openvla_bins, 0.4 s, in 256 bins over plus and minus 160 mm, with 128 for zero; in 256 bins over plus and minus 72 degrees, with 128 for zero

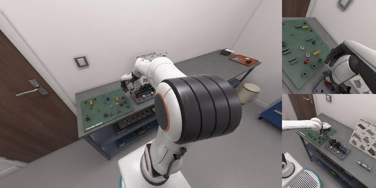R -100 -20 762, 2 70 71, -75 -46 48, 29, tips 21 41 176, 34 91 177, 9 92 178, -14 57 94, -31 56 84. Base. Head -28 45. Camera 658, 0 -71 -70

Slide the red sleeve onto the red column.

80 166 121 127 115 117 57 128 127 129 128 129 129 128 129 128 128 128 129 129 128 128 128 128 128 128 128
